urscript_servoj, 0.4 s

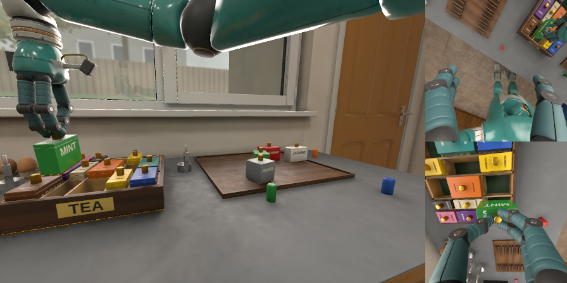R joints 114 40 -68 68 -90 99 83, 602 -76 180, 5 -3 -100, -87 50 -6, 3, tips 0 -11 145, 12 10 146, -12 9 146. L joints 142 58 -76 75 -62 115 -34, 486 145 416, 0 0 -100, 0 -100 0, 126, tips 0 75 145, 12 -74 147, -12 -74 147. Torso joints 416. Base. Head -46 9. Camera 165 -67 204, 69 -71 -16, -72 -70 0
servoj([1.9840, 0.6918, -1.1819, 1.1829, -1.5734, 1.7288, 1.4458]) # right
rq_move(249) # right
set_thumb([0.000, -0.011, 0.145]) # right
set_index([0.012, 0.010, 0.146]) # right
set_middle([-0.012, 0.009, 0.146]) # right
servoj([2.4737, 1.0056, -1.3182, 1.3077, -1.0734, 2.0103, -0.5936]) # left
rq_move(0) # left
set_thumb([0.000, 0.075, 0.145]) # left
set_index([0.012, -0.074, 0.147]) # left
set_middle([-0.012, -0.074, 0.147]) # left
set_torso([0.416])
set_base([0.000, 0.000, 0.0000])
set_head([-0.8014, 0.1613])

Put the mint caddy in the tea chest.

servoj([1.9420, 0.6890, -1.1930, 1.2112, -1.5970, 1.6820, 1.4542]) # right
rq_move(255) # right
set_thumb([0.000, -0.002, 0.141]) # right
set_index([0.012, 0.003, 0.144]) # right
set_middle([-0.012, 0.003, 0.144]) # right
set_base([0.000, 0.000, -0.0003])
